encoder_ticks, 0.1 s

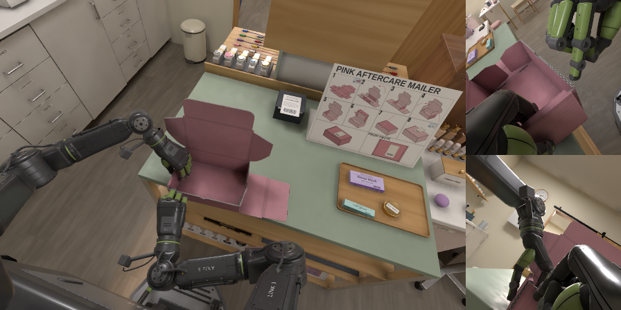R joints 49 16 -114 119 -53 -95 96, 360 64 924, 77 27 -58, 55 20 81, 0, tips 21 44 80, 17 46 124, 6 43 75, -10 40 66, -22 39 60. L joints 51 34 -57 87 92 -76 -53, 447 97 881, -10 -1 -99, 7 100 -2, 4, tips 16 -41 124, 22 -60 125, 4 -58 124, -12 -55 121, -28 -59 109. Torso joints 455. Base. Camera 146 -167 1580, 54 13 -83, 32 -95 5
2602,2234,746,3398,1443,963,3146,0,21,44,80,17,46,124,6,43,75,-10,40,66,-22,39,60,2632,2439,1398,3039,3093,1178,1449,4,16,-41,124,22,-60,125,4,-58,124,-12,-55,121,-28,-59,109,455,0,0,2048

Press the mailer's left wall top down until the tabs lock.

2609,2239,756,3385,1455,984,3157,0,21,44,80,17,48,124,6,44,75,-10,40,66,-22,39,59,2630,2439,1397,3035,3091,1180,1447,0,17,-62,114,21,-50,121,4,-51,121,-12,-52,120,-28,-59,109,455,0,0,2048
